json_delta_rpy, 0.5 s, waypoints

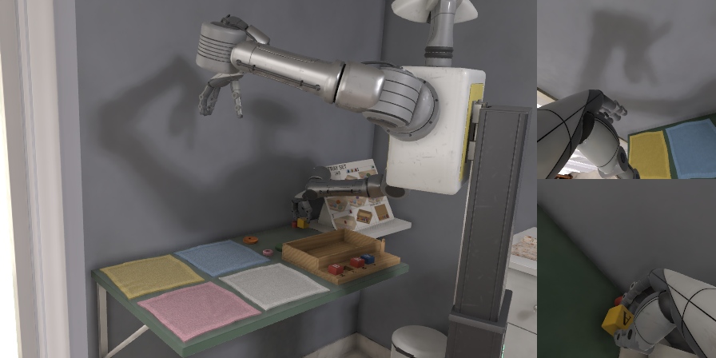R 650 -590 51, -8 -23 -97, 94 -33 0, 31, tips 15 26 134, 26 73 135, 7 73 135, -11 45 61. L 675 -17 528, 0 0 -100, -100 0 0, 104, tips 9 10 133, 25 -112 135, 6 -113 135, -11 -113 131. Base. Camera -195 1266 669, 47 -86 -22, -87 -49 4

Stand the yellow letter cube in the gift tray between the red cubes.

{"right": {"position": {"x": -46.8, "y": 62.3, "z": 64.5}, "rotation": {"roll": 0.3, "pitch": 0.0, "yaw": 4.4}, "grip": 0.15, "thumb": {"thumb_x": 1.1, "thumb_y": 20.2, "thumb_z": -5.3}, "index": {"index_x": -1.3, "index_y": -10.2, "index_z": -2.8}, "middle": {"middle_x": -0.4, "middle_y": -9.2, "middle_z": -2.9}, "ring": {"ring_x": 0.0, "ring_y": 2.0, "ring_z": -1.0}}, "left": {"position": {"x": -0.4, "y": 0.2, "z": 0.2}, "rotation": {"roll": -0.1, "pitch": -0.1, "yaw": 0.0}}, "base": {"forward": -0.2, "left": 0.0, "turn_left": 0.0}}
